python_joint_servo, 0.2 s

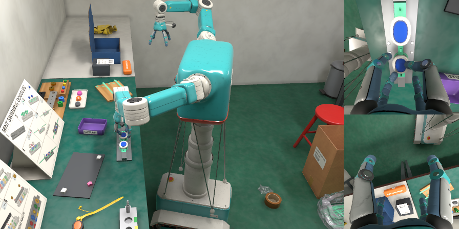R joints 116 104 -98 118 -67 94 170, 345 -420 255, -1 0 -100, 69 72 -1, 126, tips 0 -73 123, 72 0 123, 0 72 123, -72 0 123. L joints 74 77 -81 126 -94 74 128, 368 296 52, 0 0 -100, 46 89 0, 25, tips 0 18 120, 37 0 130, 0 -21 122, -48 0 131. Torso joints 391. Base. Camera -75 1558 1043, 13 -82 -55, -98 -19 4
right.servo_j([2.030, 1.811, -1.716, 2.067, -1.161, 1.634, 2.960])
right.gripper.move(0.126)
right.move_thumb(0.000, -0.073, 0.123)
right.move_index(0.072, 0.000, 0.123)
right.move_middle(0.000, 0.072, 0.123)
right.move_ring(-0.072, 0.000, 0.123)
left.servo_j([1.297, 1.343, -1.413, 2.205, -1.647, 1.298, 2.239])
left.gripper.move(0.025)
left.move_thumb(0.000, 0.018, 0.120)
left.move_index(0.037, 0.000, 0.130)
left.move_middle(0.000, -0.021, 0.122)
left.move_ring(-0.048, 0.000, 0.131)
torso.move(0.391)
base.move(0.000, 0.000, 0.000)

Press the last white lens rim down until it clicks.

left.gripper.move(0.029)
left.move_thumb(0.000, 0.021, 0.123)
left.move_index(0.029, 0.000, 0.127)
left.move_middle(0.000, -0.021, 0.123)
left.move_ring(-0.043, 0.000, 0.131)
